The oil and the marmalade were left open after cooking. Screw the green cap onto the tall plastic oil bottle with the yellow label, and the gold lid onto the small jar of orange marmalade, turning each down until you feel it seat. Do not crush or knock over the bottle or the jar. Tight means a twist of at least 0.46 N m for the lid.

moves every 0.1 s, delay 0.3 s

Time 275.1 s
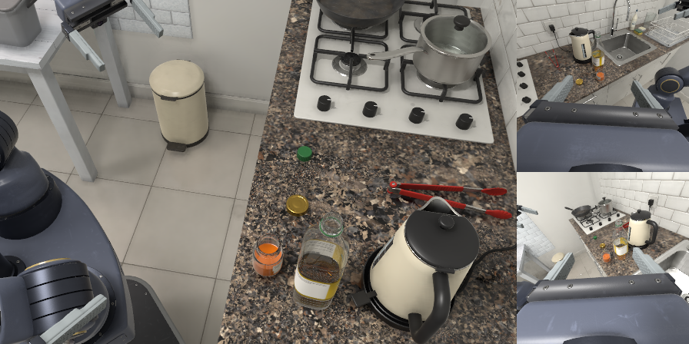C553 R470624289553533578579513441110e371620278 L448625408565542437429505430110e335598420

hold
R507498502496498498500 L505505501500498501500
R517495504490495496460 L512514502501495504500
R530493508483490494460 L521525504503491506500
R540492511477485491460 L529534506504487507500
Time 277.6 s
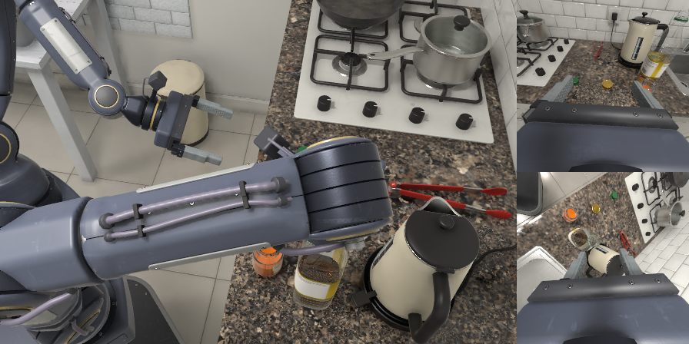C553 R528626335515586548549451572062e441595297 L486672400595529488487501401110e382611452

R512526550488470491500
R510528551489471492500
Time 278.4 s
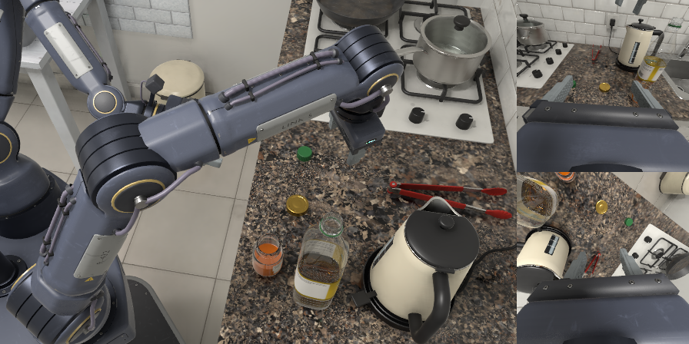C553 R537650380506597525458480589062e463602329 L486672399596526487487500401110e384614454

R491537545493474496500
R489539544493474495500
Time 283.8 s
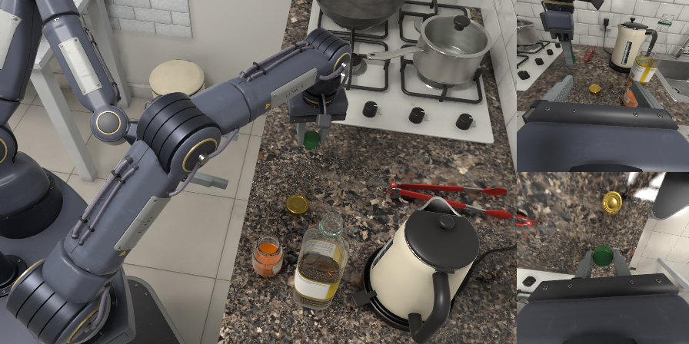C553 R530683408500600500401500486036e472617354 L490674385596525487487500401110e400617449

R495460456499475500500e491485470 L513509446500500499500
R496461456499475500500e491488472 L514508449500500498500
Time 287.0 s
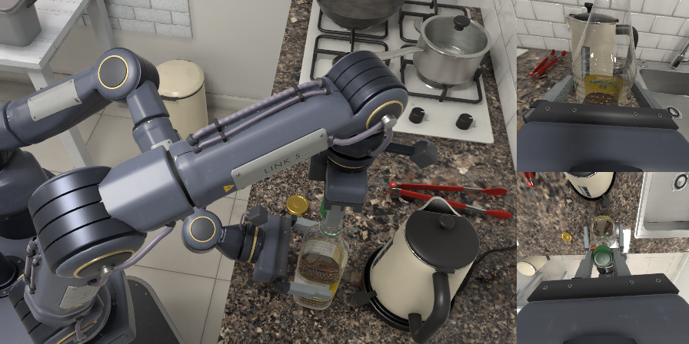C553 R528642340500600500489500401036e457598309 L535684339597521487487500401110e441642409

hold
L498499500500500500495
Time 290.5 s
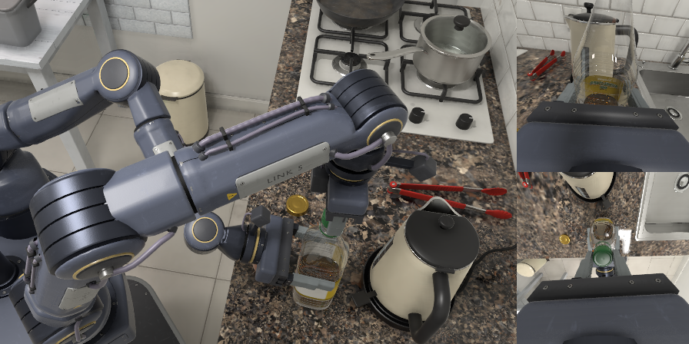C553 R529648339500600500489500401036e458599308 L535684339597521487487500401077e441642409

hold
R499500499
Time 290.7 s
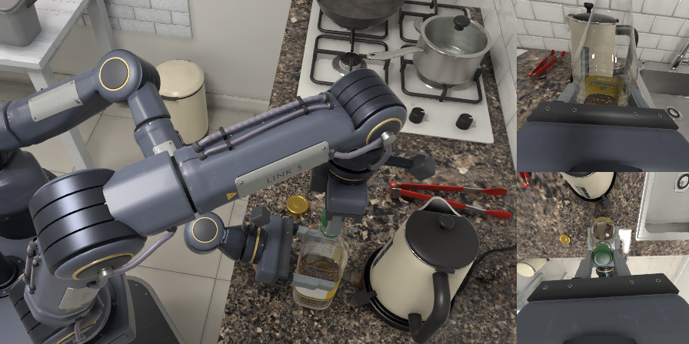C553 R529648340500600500490500401036e458599308 L535684339597521487487500401077e441642409

hold
R499502500
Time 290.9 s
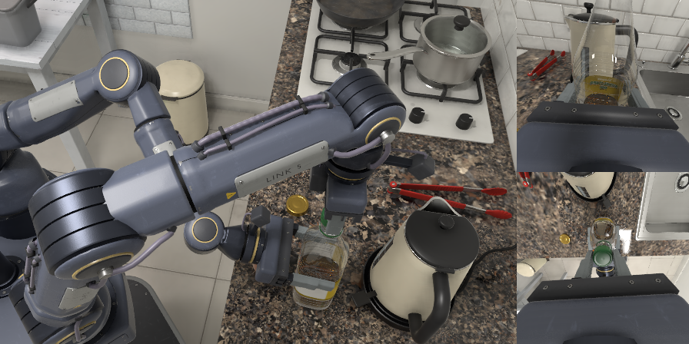C553 R529648340500600500490500401036e458599308 L535684339597521487487500401077e441642409

R498503500
hold
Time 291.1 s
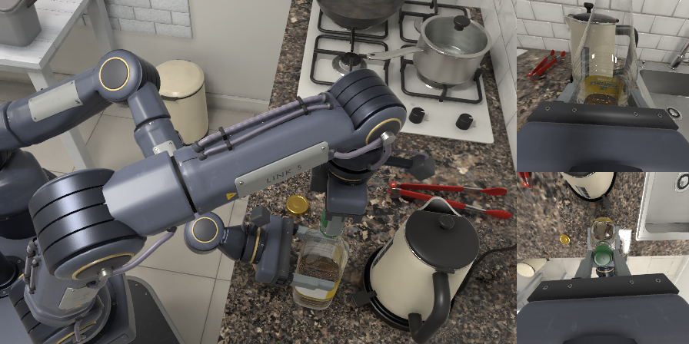C553 R529648339500600500489500401036e458599308 L535684339597521487487500401077e441642409

hold
hold
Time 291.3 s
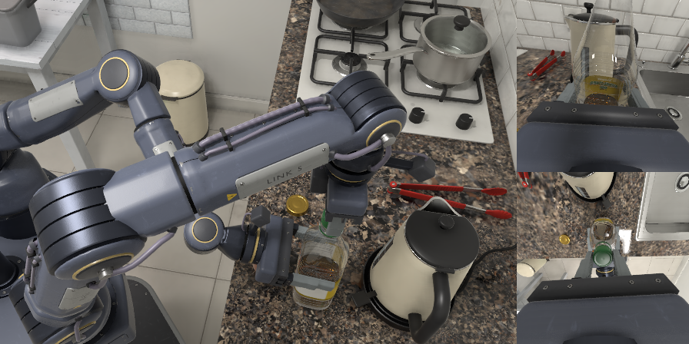C553 R529649340500600500489500401036e458599308 L535684339597521487487500401077e441642409

R499504501
R499509501500502500500
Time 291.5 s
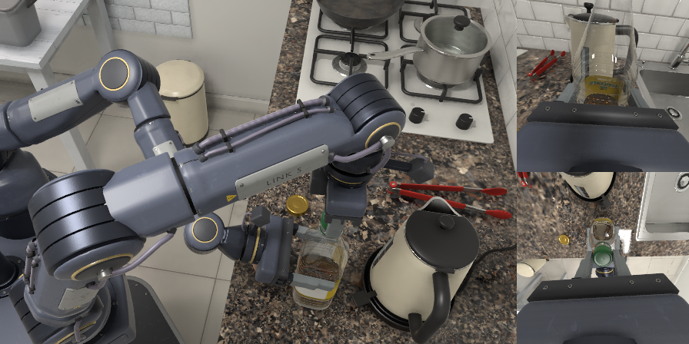C553 R529649339500600500489500401036e458599308 L535684339597521487487500401077e441642409

R498506500500513500500
R498501500500526500500
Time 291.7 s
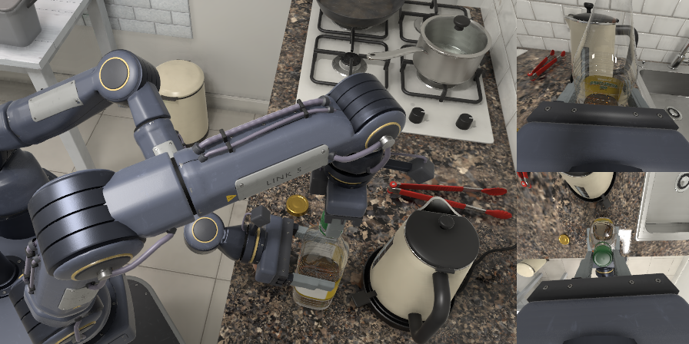C553 R529649339500600500489500401036e458599308 L535684339597521487487500401077e441642409

R498501501500539500500
R499501501500547500500
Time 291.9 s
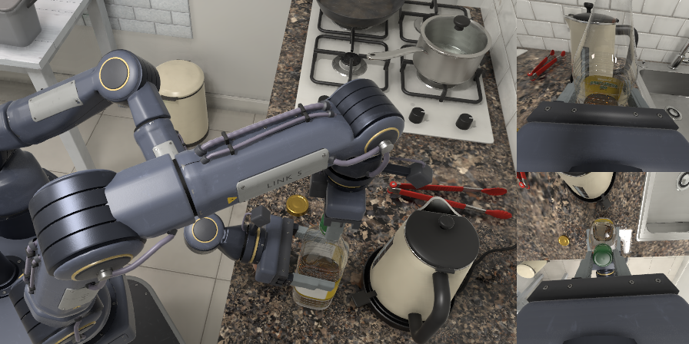C553 R529651339500600500486500401036e458599308 L535684339597521487487500401077e441642409

R499501500500550500500
R498501500500550500500
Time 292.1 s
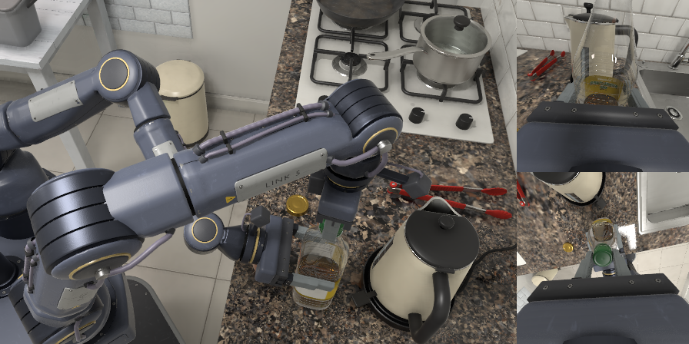C553 R529651339500600500463500407036e457598308 L535684339597521487487500401077e441642409

R498501500500551500500
R499501501500552500500
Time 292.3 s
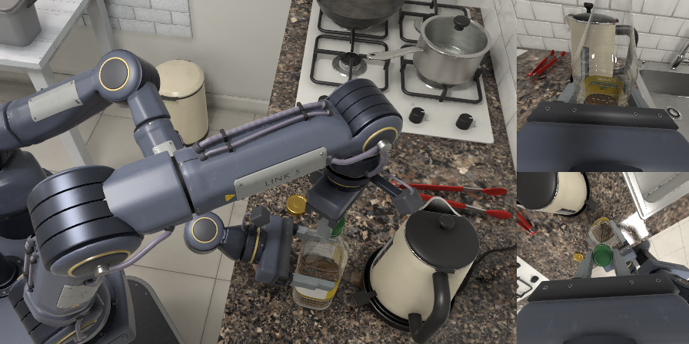C553 R529651339500600500432500427036e457598309 L535684339597521487487500401077e441642409

R499501500500551500500
R498501500500552500500
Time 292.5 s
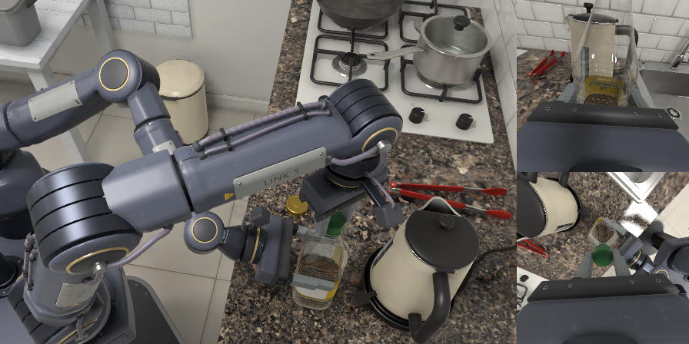C553 R529651339500600500409500458036e457598310 L535684339597521487487500401077e441642409

R498501500500551500500e498498508
R498501501500550500500
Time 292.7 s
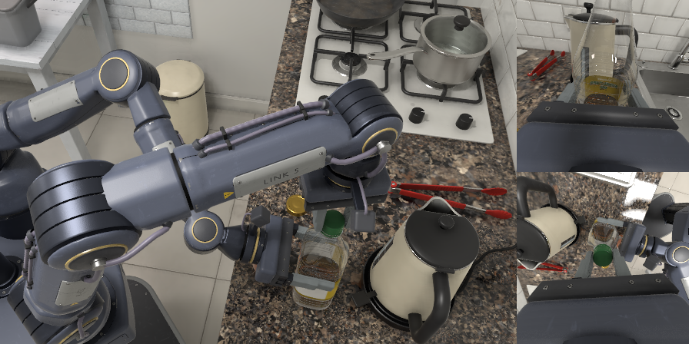C553 R529651339500600500400500496036e457598310 L535684339597521487487500401077e441642409

R498501501500551500500 L499499501
R498501500500552500500
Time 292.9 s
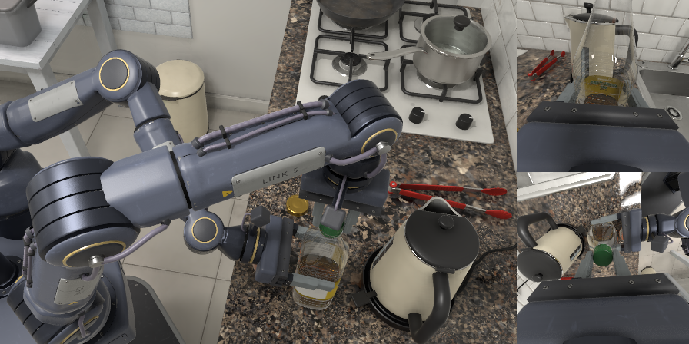C553 R529652339500600500406500534036e456598311 L535684339597521487487500401077e441642409

R498501500500551500500
R498501500500551500500
